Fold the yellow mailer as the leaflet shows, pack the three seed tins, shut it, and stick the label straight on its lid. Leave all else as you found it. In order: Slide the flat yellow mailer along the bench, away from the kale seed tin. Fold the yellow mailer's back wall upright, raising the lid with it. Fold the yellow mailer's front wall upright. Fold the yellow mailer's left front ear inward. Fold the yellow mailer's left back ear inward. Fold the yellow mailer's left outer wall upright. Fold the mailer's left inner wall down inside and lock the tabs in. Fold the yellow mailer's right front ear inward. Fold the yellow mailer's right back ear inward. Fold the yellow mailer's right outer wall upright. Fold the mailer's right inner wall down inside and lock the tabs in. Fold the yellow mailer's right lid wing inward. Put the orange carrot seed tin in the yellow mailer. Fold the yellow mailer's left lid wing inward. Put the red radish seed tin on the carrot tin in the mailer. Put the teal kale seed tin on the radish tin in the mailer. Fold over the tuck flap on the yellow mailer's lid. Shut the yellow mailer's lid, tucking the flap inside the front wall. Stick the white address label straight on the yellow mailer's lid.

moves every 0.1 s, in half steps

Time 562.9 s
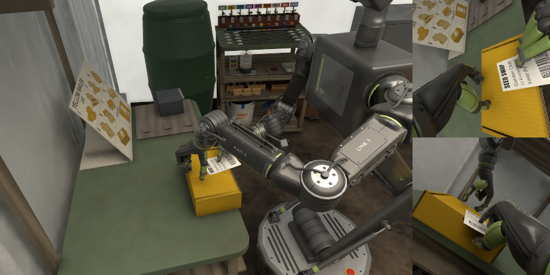C536 R508663441438571466434430472022t516519624i516568624m506544572r490541564l479539558e579670533 L484656420499598480568486428051t515485624i522418625m506421625r490460567l478461559e555614363

R493532500501500497500t499498501i499511501m500500502 Li503487500
Rt499496501i499510501m500500502l500500502
Li504489500
Rt500502500i500500501 Li503490500
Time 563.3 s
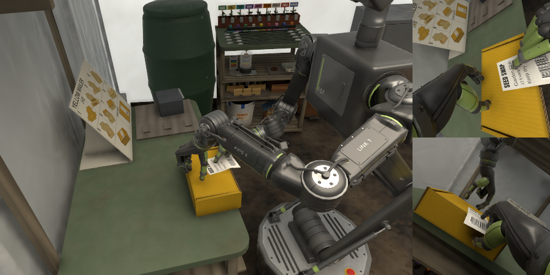C536 R508666441438571466434430472031t515517624i515582625m506544573r490541566l478539559e580670534 L484656420499598480568486428051t515485624i523417626m506421625r490460567l478461559e555614363

Rt501509499i501491500m500499500r500500499l500500499 Li503490500
Ri501489499m500500499r500500498l500500498 Li503491500
Rt500508499m500500498r500500497 L499516503
Rl501500498 L497500507495502493500i503492500
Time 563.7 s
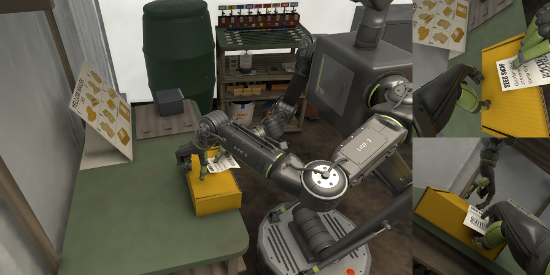C536 R508666441439571466434430472030t515518624i515582625m506544572r490541564l478539558e580670534 L484656420499598480568486428051t515485624i524418626m506421625r490460567l478461559e555614363

L512488511
Rm500499499 L542480512496502498500i502496500e509484482
L566484508i499506500
L574500505i498509500
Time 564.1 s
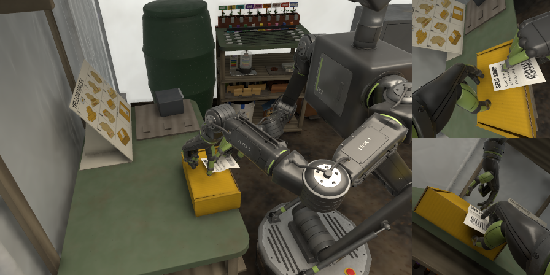C536 R508666441439571466434430472030t515519624i515582625m506544570r490541563l479539557e580670534 L492653422501597478567483428054t515486624i526412626m506421625r490460567l478461559e557612360

Rr500500499 L557516505i498508499
L527520503
R496504501 L509516506i500503500
R499492503499500498500 L500508500i500501500
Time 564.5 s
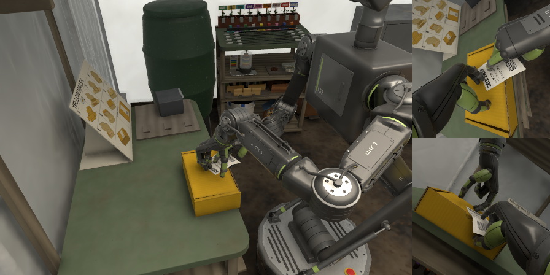C536 R508666441439571466434430472028t515519624i515581625m506543570r490540562l479539557e580670534 L500657423501597478567483428049t515486624i524421625m506421625r490460567l478461559e560614357

R505484504491500504500m500500499l500501499e503500508
R511486505481498511500t500507499e523502516
R516488506474496515500t500508499e546502517 Li500499501
R519490506473494517500t500494501i500503501m500500505r500500502l500500502e560502509
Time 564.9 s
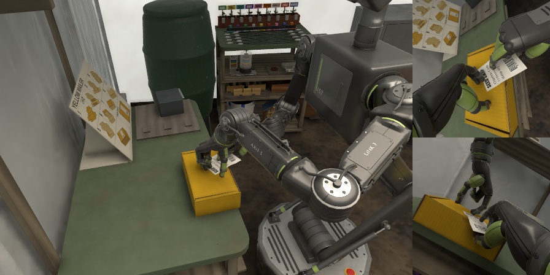C536 R509663442435563457439423480018t515526623i515573625m506543569r490541562l479540556e585670536 L500657423501598478567483427049t515486624i524422625m506421625r490460567l478461559e560615357

R521492505471494518500t500491501e564504502 Li500498501
R514496503481496511500r500500502e542502498
Rt500497500r500500502l500500502e513500498
Rr500500502
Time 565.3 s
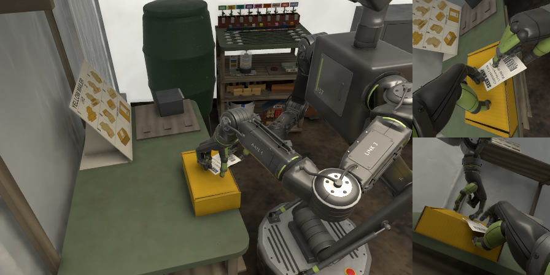C536 R512661442432551447446417490028t515517624i515576626m506543574r490540564l478540558e594670537 L500656423501598478567484427049t515486624i524421626m506421625r490460567l478461559e560615357

L500498500500500500500i500498500
Rl501499501
L500500500
Li500498500
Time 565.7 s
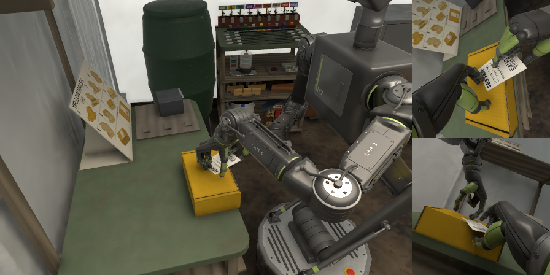C536 R512661442432551447446417490028t515517624i515576626m506543574r490540566l479539560e593671537 L500656423500598479567484427049t515486624i524421625m506421625r490460567l478461559e560615357

hold
hold
R506496501493498505500 L500502500
R511496505484498509500 L499506498497500499500
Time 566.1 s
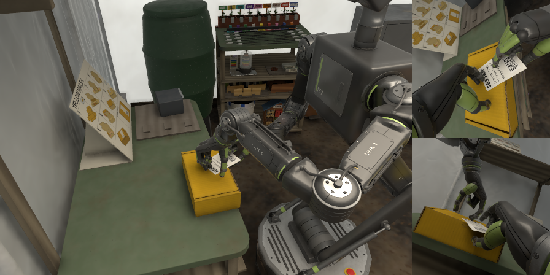C536 R512661442431549446447416491028t515517624i515576626m506543574r490540566l479539560e594670537 L500656423500598479567484427049t515486624i524421625m506421625r490460567l478461559e560615357

R516496506478496510500 L501508497
R517496503476496514500 L499508496
R514496503479496512500 Li500497501
R508496502484496509500
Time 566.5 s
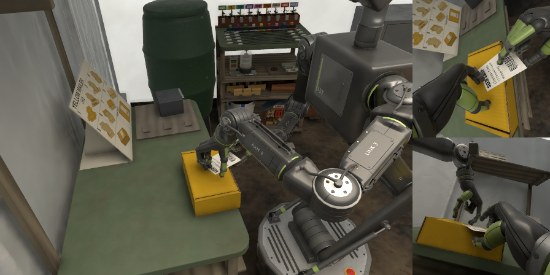C536 R516660443429533438455411504028t515517624i515576626m506543574r490540566l479539560e595670539 L500656423500598479567484427049t515486624i524421625m506421625r490460567l478461559e560615357

R503496501489498505500
hold
R502498499
Li500496500
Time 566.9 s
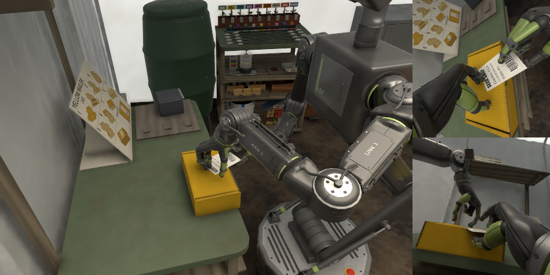C536 R516659443429529436457410508028t515517624i515576626m506543574r490540566l479539560e593669540 L500656423500598479566484427049t515486624i524422626m506421625r490460567l478461559e560615357

hold
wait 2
R497500499 Li500496500
Li500496501
hold
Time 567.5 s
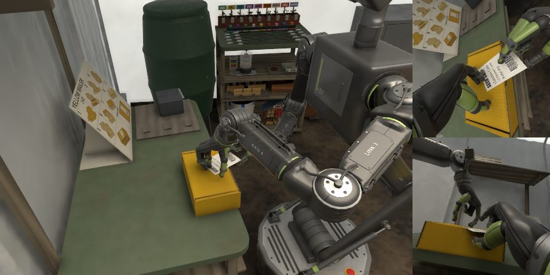C536 R516659443429529435457410508028t515517624i515576626m506543574r490540566l479539560e593669540 L500656423500598479566484427049t515486624i524421625m506421625r490460567l478461559e560615357

Li500495501
hold
R498500501500498500500t500505500i500495500
R497500507500492500500
R496500512500484500500t500505500i500495500
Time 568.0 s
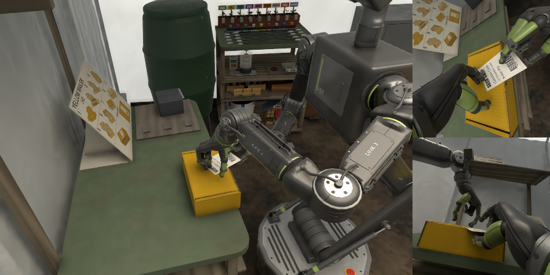C536 R516659444432529433456410506022t515521625i516572626m506543574r490540566l479539560e592669542 L500656423500598479566484427049t515486624i524421626m506421625r490460567l478461559e560615357

R494502519500474500500t500505500i500495500
R493502522500470500500i500495500
R492502520500472500500t500504500i500494500
R493502515500478500500t500505500i500494500
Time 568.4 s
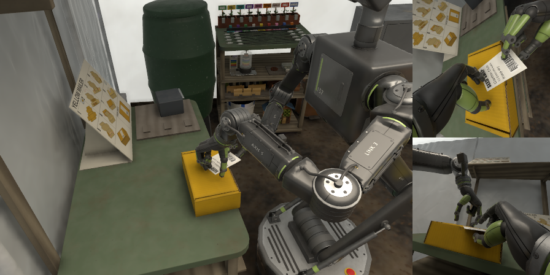C536 R515660447447528420456410497014t515526625i516566626m506543574r490540566l479539560e580662555 L500656423500598479566484427049t515486624i524422626m506421625r490460567l478461559e560615357

R496500508500488500500t500505500i500494500 Li500494500
R499500503500496500500t500505500i500494500
Rt499505500i500494500
Rt499505500i500494500
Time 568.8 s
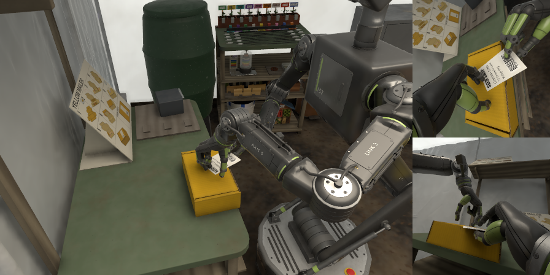C536 R515660448450528418456410496004t515532625i516558626m506543574r490540566l479539560e576659558 L500656423500598479566484427049t515486624i524421625m506421625r490460567l478461559e560615357

R500496500t500505500i501494500
Rt500505500i501493500
R500496500t500505500
R499496498t500505500
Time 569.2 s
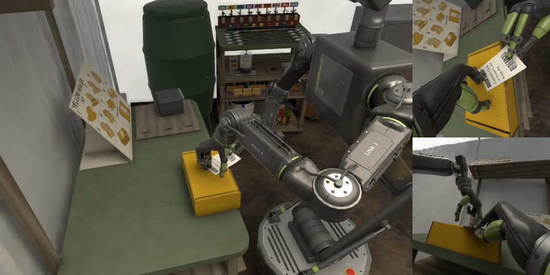C536 R515660448450528418456410496000t515537625i517551626m506543574r490540566l479539560e577659558 L500656423500598479566484427049t515486624i524421625m506421625r490460567l478461559e560615357

Rt500506500
Rt500504499i500496499 Li500494501
Rt501508497i502490497m500500498r500500498l500500498
Rt501512494i502485494m500500497r500500497l500500497
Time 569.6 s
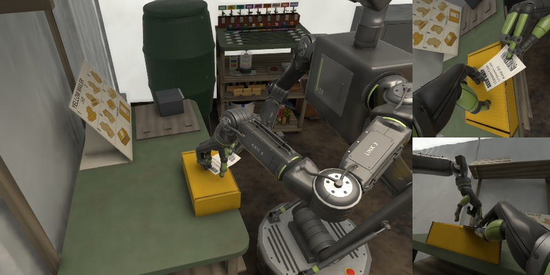C536 R515660448450528418456410496000t515539625i517551625m506543573r490540565l479539559e577659558 L500656423500598479567484427049t515486624i524421626m506421625r490460567l478461559e560615357

Rt501513495m500500497l501500497
Rt502514495m500500497r500500497l501501497
Rm500500497r500500497 Li500493500
Rm500500497l500500498
Rt501510497i502490496m500500497r500500497l500500498
